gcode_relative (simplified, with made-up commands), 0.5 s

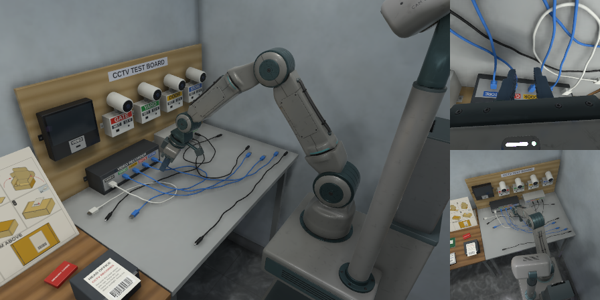R 654 127 76, 42 18 -89, -39 92 0, 28. Base. Camera -84 785 717, 49 -71 -51, -81 -59 3

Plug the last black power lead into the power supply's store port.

G91 G1 X-86.4 Y43.9 Z-0.7 A-0.4 B1.4 C20.0 S27.8
